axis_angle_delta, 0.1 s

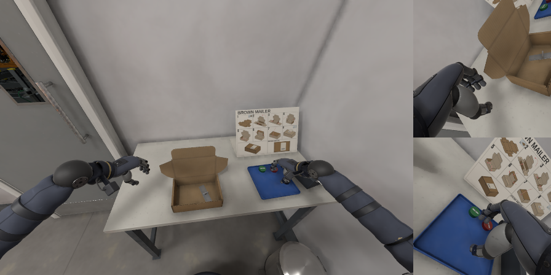R 494 -423 873, 8 1 -100, 99 9 8, 55, tips 15 11 124, 23 82 125, 6 82 125, -10 41 66, -21 39 60. L 492 202 985, 14 -10 -99, -80 57 -17, 36, tips 15 -21 124, 21 -72 125, 4 -72 125, -12 -73 121, -27 -75 109. Base. Camera 134 -12 1456, 76 -11 -64, -14 -99 0

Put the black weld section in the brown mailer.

right position: 0.5 -5.3 -1.2; rotation: -0.12 -0.40 0.91 0.8; gripper: 5.5; thumb: 0.0 0.0 0.0; middle: 0.0 0.0 0.0; little: 0.0 0.0 0.0
left position: 0.0 0.0 0.0; gripper: 3.6; thumb: 0.0 0.0 0.0; index: 0.0 0.0 0.0; middle: 0.0 0.0 -0.1; little: 0.0 0.0 0.0
base: 0.0 0.0 0.0
